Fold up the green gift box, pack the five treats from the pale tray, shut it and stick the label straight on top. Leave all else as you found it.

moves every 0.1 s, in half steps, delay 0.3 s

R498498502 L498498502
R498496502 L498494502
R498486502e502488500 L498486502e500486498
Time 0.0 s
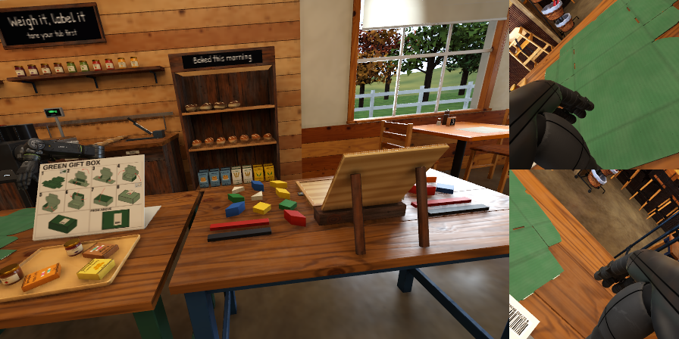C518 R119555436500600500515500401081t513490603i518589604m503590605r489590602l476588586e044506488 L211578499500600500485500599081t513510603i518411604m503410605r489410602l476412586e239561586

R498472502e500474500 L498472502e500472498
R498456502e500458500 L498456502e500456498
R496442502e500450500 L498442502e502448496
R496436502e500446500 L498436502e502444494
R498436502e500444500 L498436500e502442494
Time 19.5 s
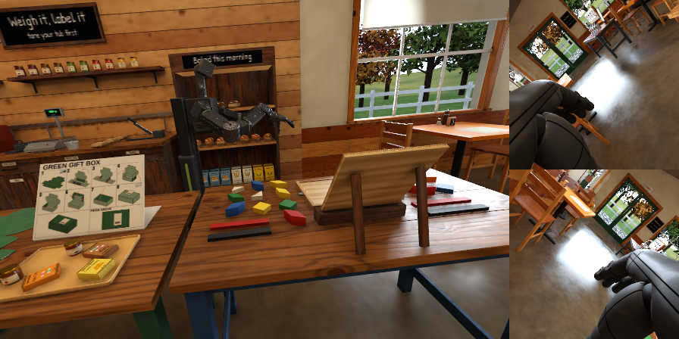C518 R550552604533594507592466518081t513490603i518589604m503590605r489590602l476588586e467539540 L549551686533594494407534516081t513510603i518411604m503410605r489410602l476412586e465539748

B526500501
B523500501
B521500500
B518500500
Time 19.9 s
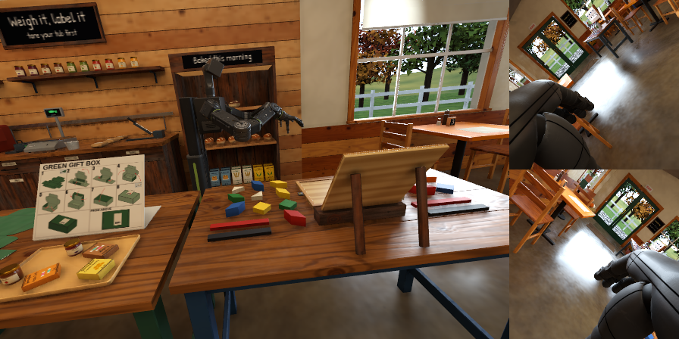C518 R564552604533594507592466518081t513490603i518589604m503590605r489590602l476588586e481539541 L563551687534594494407534516081t513510603i518411604m503410605r489410602l476412586e479539748

B515500500
B511500501
B508500501
B505500500
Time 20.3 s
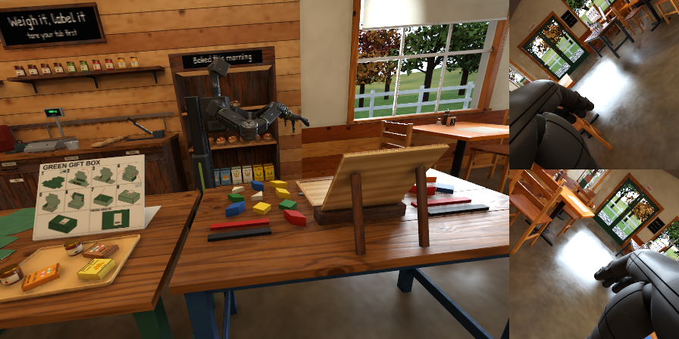C518 R573551605533594507592466518081t513490603i518589604m503590605r489590602l476588586e490539541 L572551687534594494407534516081t513510603i518411604m503410605r489410602l476412586e487539748

hold
B502500500
B504500500
B508500500
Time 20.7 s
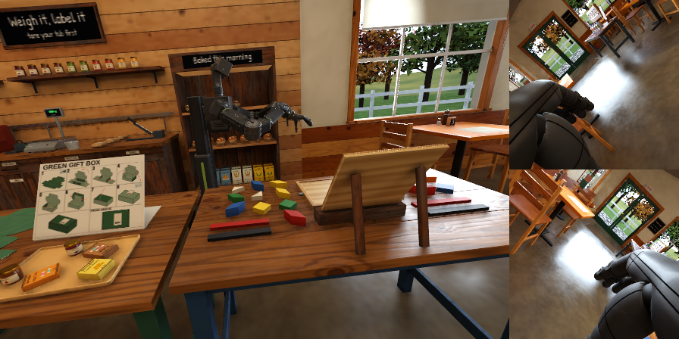C518 R577551605533594507592466518081t513490603i518589604m503590605r489590602l476588586e494539541 L575551687534594494407534515081t513510603i518411604m503410605r489410602l476412586e491539749

B511500500
B514500500
B517500500
B520500500
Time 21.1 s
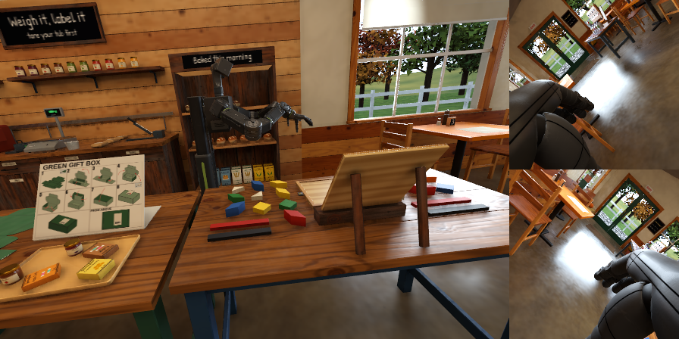C518 R578551605533594507592466518081t513490603i518589604m503590605r489590602l476588586e496539541 L577551687534594494407534515081t513510603i518411604m503410605r489410602l476412586e493540748

B523500501
B526500501
B529500500
B532500500
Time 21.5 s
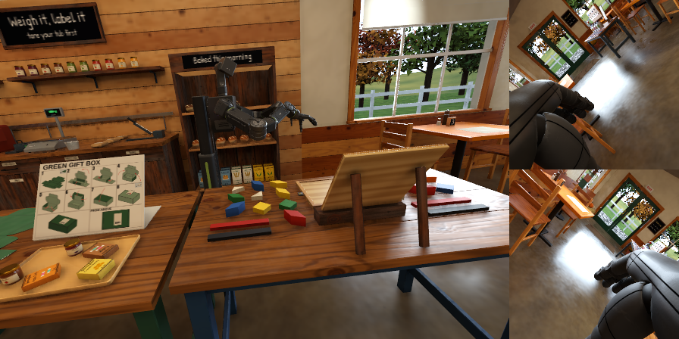C518 R586551605533594507592466518081t513490603i518589604m503590605r489590602l476588586e503539541 L584551687534594494407534515081t513510603i518411604m503410605r489410602l476412586e500540749

B535500500
B538500500
B540500500
B542500501
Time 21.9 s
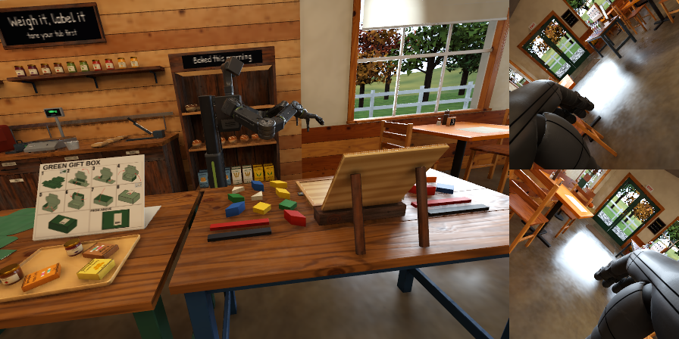C518 R598551605533594507592466518081t513490603i518589604m503590605r489590602l476588586e515539542 L596551688534594494407534515081t513510603i518411604m503410605r489410602l476412586e512540749

B545500501
B547500500
B549500500
B551500500
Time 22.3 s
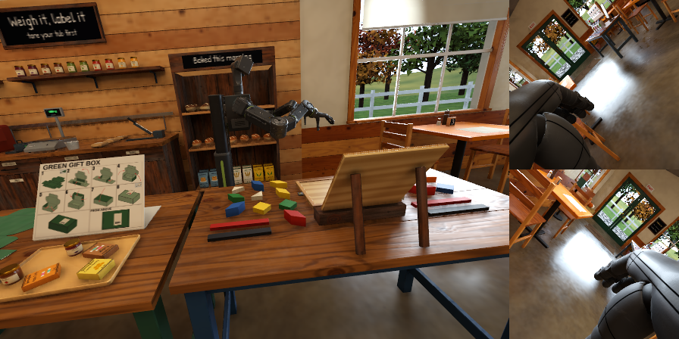C518 R615551606533594507592466519081t513490603i518589604m503590605r489590602l476588586e532539542 L613551688534594495407534515081t513510603i518411604m503410605r489410602l476412586e528540749

B553500501
B555500501
B557500500
B558500500
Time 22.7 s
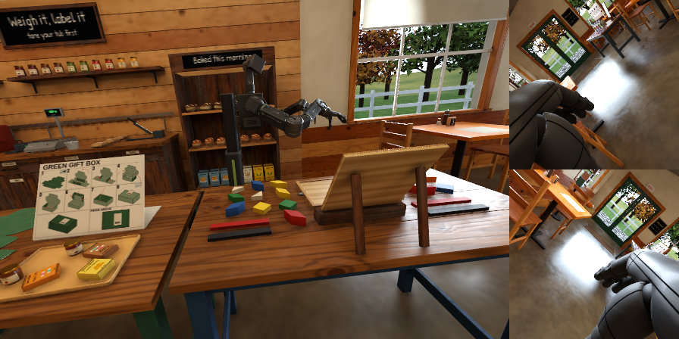C518 R635551606533594507592466519081t513490603i518589604m503590605r489590602l476588586e553539542 L634551689534594495407534515081t513510603i518411604m503410605r489410602l476412586e549540750

B559500500
B560500501
B561500501
B562500501
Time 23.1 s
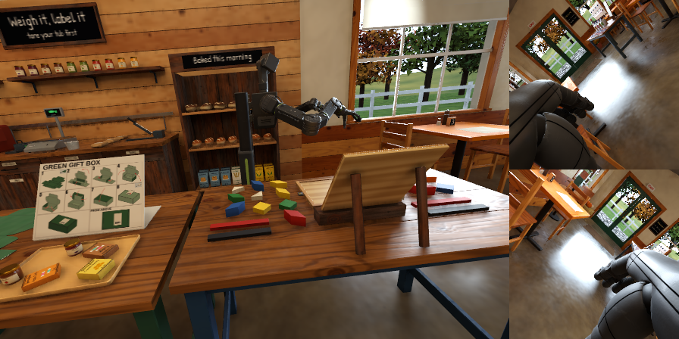C518 R659551607533594507592466519081t513490603i518589604m503590605r489590602l476588586e577539543 L657551690534594495407534515081t513510603i518411604m503410605r489410602l476412586e573540750

B563500500
B564500500
B564500500
B564500501
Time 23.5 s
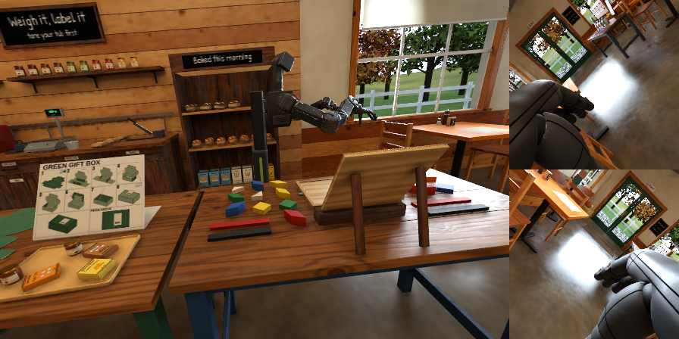C518 R685551608533594507592466519081t513490603i518589604m503590605r489590602l476588586e603539544 L683551690534594495407534515081t513510603i518411604m503410605r489410602l476412586e598539751

B564500501
B564500501
B563500500
B563500500
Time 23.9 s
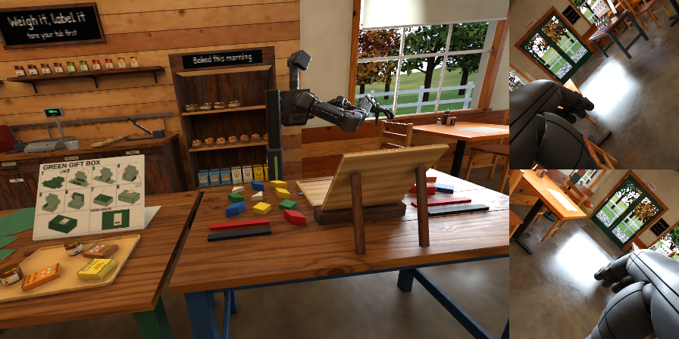C518 R712551609533594507592466519081t513490603i518589604m503590605r489590602l476588586e630539544 L710551691534594495407534515081t513510603i518411604m503410605r489410602l476412586e625539752

B563500500
B562500501
B560500501
B559500501
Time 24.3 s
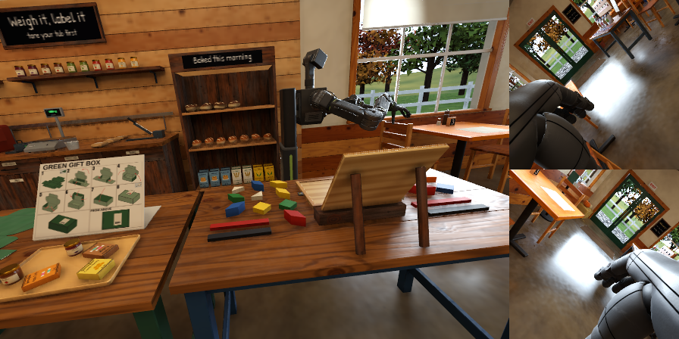C518 R739551609533594508592466519081t513490603i518589604m503590605r489590602l476588586e657539545 L737551692534594495407534515081t513510603i518411604m503410605r489410602l476412586e652539752

B559500500
B558500500
B556500500
B553500501
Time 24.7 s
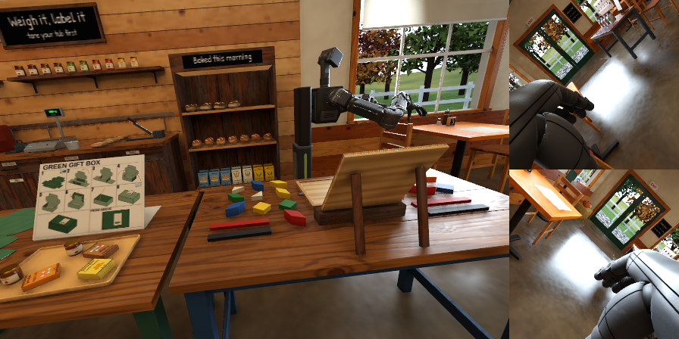C518 R765551610533594508592466519081t513490603i518589604m503590605r489590602l476588586e683539546 L763551693534594495407534514081t513510603i518411604m503410605r489410602l476412586e678539753

B552500501
B550500500
B548500500
B546500500
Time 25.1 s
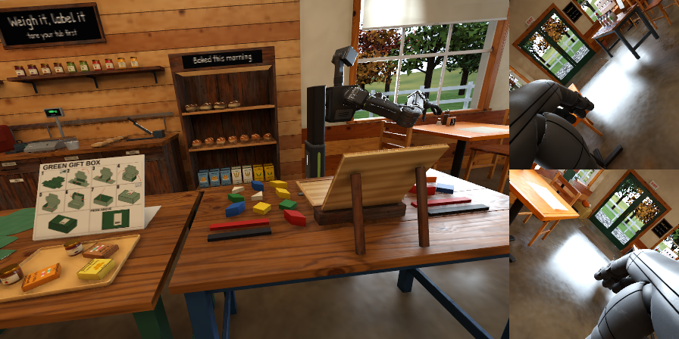C518 R789552611533594508592466519081t513490603i518589604m503590605r489590602l476588586e707539547 L787551694533594495407534514081t513510603i518411604m503410605r489410602l476412586e701539754

B544500501
B541500501
B538499500
B536499500
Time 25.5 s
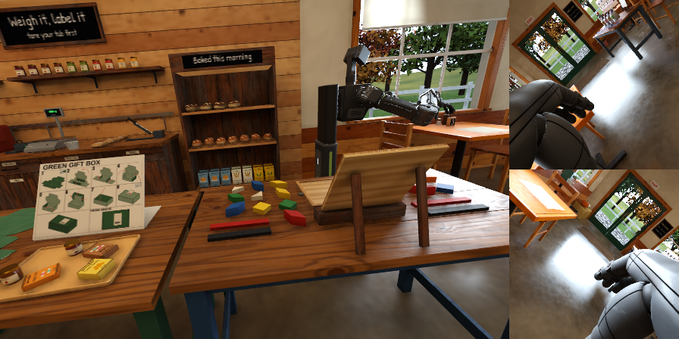C518 R810551612533594508592466519081t513490603i518589604m503590605r489590602l476588586e728539547 L807551695534594495407534514081t513510603i518411604m503410605r489410602l476412586e722539755

B533500500
B531500500
B528500500
B525500501
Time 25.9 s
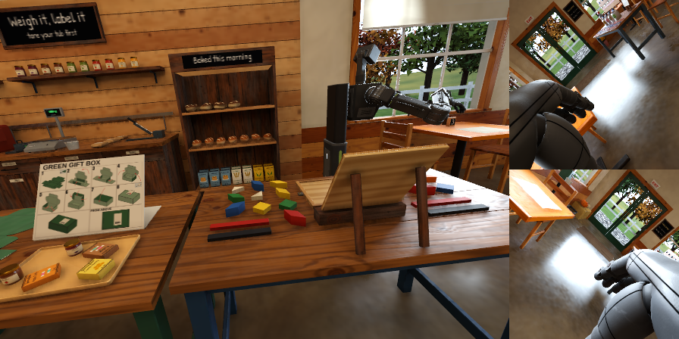C518 R826551612533594508592466520081t513490603i518589604m503590605r489590602l476588586e744539547 L824551695534594495407534514081t513510603i518411604m503410605r489410602l476412586e738539755

B521500500
B518500500
B515500500
B513500500
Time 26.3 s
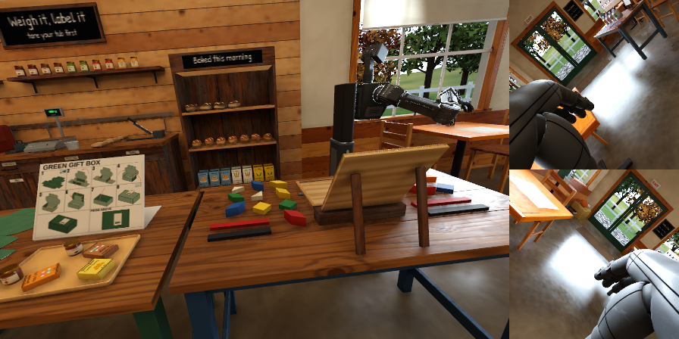C518 R839552613533594508592466520081t513490603i518589604m503590605r489590602l476588586e757539548 L836551696534594495407534514081t513510603i518411604m503410605r489410602l476412586e750539755

B510500500
B506500500
hold
B502500499
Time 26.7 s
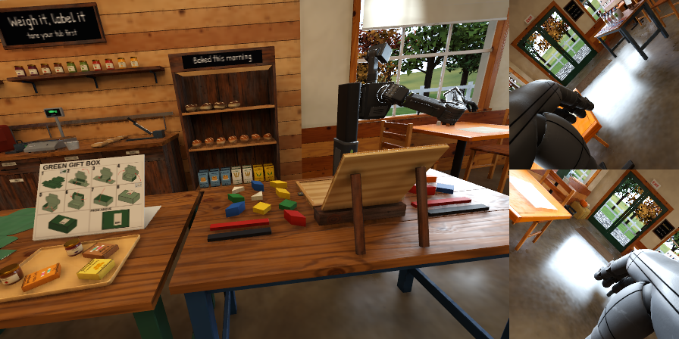C518 R845551613533594508592466520081t513490603i518589604m503590605r489590602l476588586e763539548 L842551696534594495407534514081t513510603i518411604m503410605r489410602l476412586e757539756

B504500497
B507500494
B510500491
B513500488
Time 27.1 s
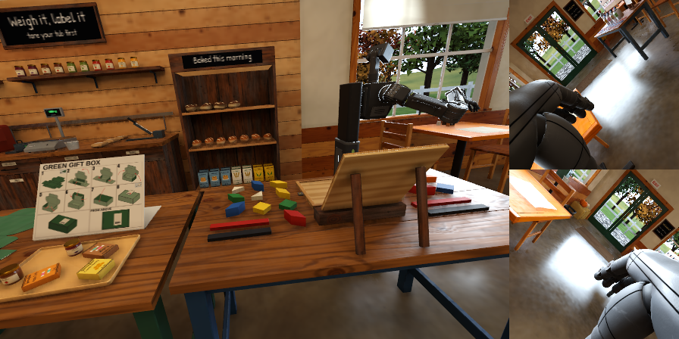C518 R847551613533594508592466520081t513490603i518589604m503590605r489590602l476588586e765539548 L844551696534594495407534514081t513510603i518411604m503410605r489410602l476412586e759539756

B516500485
B519500483
B522500480
B525500477
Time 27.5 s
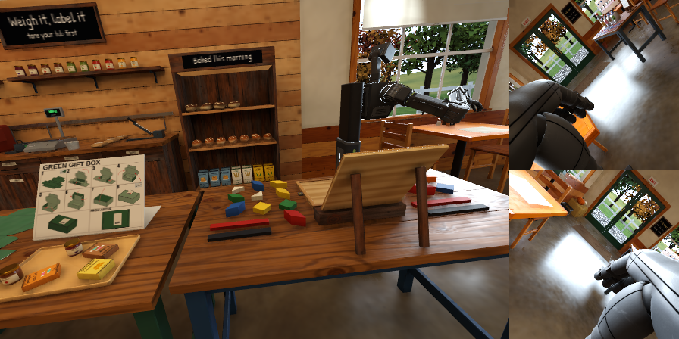C518 R850551610533594507593466517081t513490603i518589604m503590605r489590602l476588586e767539547 L849551692533594494407534516081t513510603i518411604m503410605r489410602l476412586e766540754

B529499474
B532499472
B534499470
B536499467
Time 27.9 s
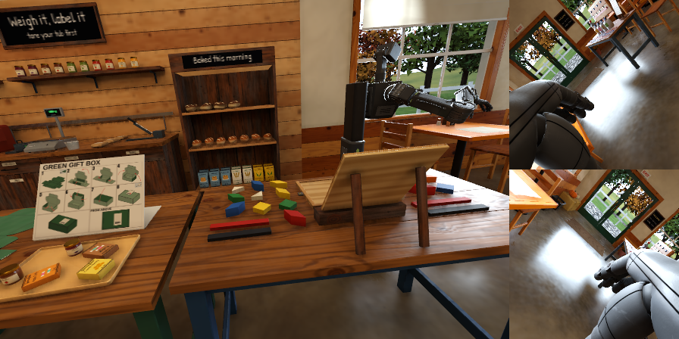C518 R856551601534594505593466512081t513490603i518589604m503590605r489590602l476588586e769539543 L860551683533594492409534522081t513510603i518411604m503410605r489410602l476412586e781540750

B539499465
B542499463
B544499461
B546498458
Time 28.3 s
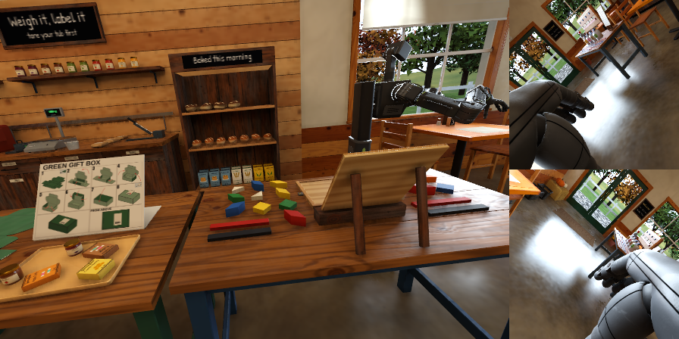C518 R866551586534594502594466504081t513490603i518589604m503590605r489590602l476588586e774539536 L877551668532594489411534530081t513510603i518411604m503410605r489410602l476412586e803540742

B548498456
B550498455
B552498453
B554498451
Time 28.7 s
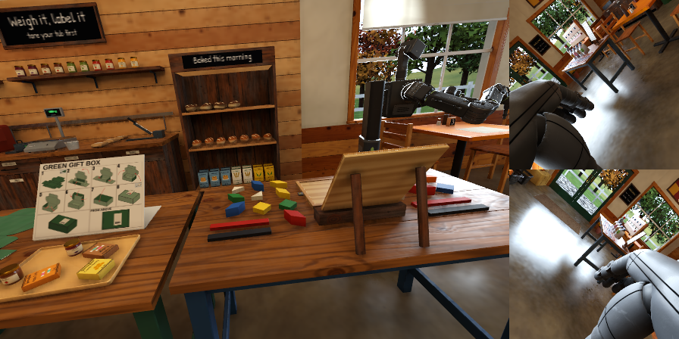C518 R876551567534594498594466493081t513490603i518589604m503590605r489590602l476588586e779539528 L897551647531594486415534540081t513510603i518411604m503410605r489410602l476412586e832540728

B556498450
B558498449
B559497447
B560497446
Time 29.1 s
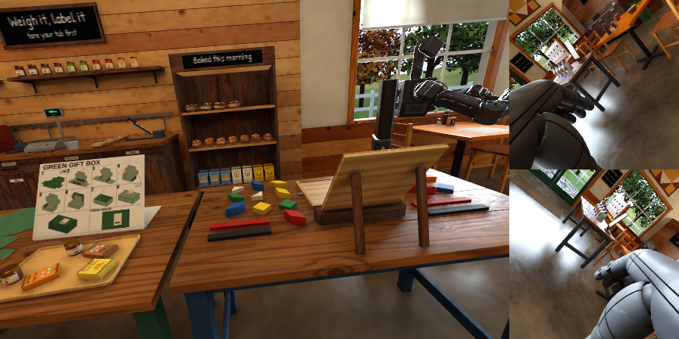C518 R884551542533594493592466480081t513490603i518589604m503590605r489590602l476588586e783539517 L916551618529594481421534551081t513510603i518411604m503410605r489410602l476412586e863539708

B561497445
B562497444
B562497444
B563497443
